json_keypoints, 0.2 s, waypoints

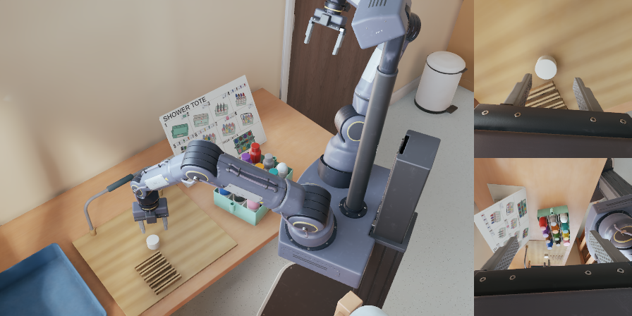R 279 -442 471, 8 38 -92, -98 21 0, 110. L 552 304 98, -1 0 -100, -79 -61 1, 64. Base. Camera -168 1067 1412, 33 -63 -70, -89 -46 0
{"right": {"points": [269.8, -487.3, 581.4, 342.9, -455.8, 470.5, 215.7, -428.7, 470.6]}, "left": {"points": [552.7, 304.1, 217.9, 518.6, 278.3, 98.1, 585.0, 329.6, 97.6]}, "base": [0.0, 0.0, 0.000]}

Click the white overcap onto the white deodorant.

{"right": {"points": [269.9, -487.0, 581.5, 342.9, -455.5, 470.6, 215.8, -428.5, 470.7]}, "left": {"points": [561.6, 312.8, 202.4, 528.2, 287.4, 82.4, 594.6, 338.7, 82.4]}}
